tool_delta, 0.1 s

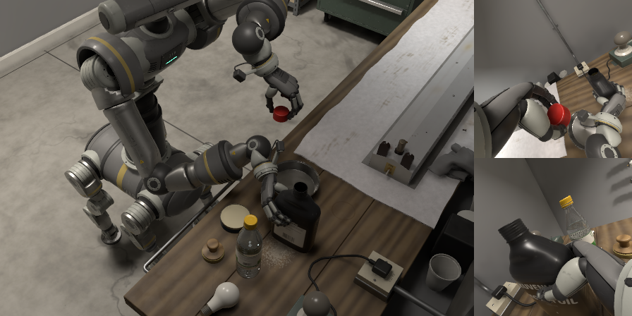R 153 987 731, 78 35 -52, -56 0 -83, 51, tips 12 6 105, 18 70 105, 3 70 105, -10 71 102, -23 74 92. L 118 786 887, 0 100 0, -94 0 35, 33, tips 13 -16 104, 20 -62 105, 6 -62 105, -8 -36 47, -18 -35 43. Camera 1106, 1 73 68, 100 -1 0

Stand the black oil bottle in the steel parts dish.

R519499490503500499485t504537491i499478495m500486497r500494500l500500500 L500500499500500500485t501490498i499505499m500503499r500500500l500500500
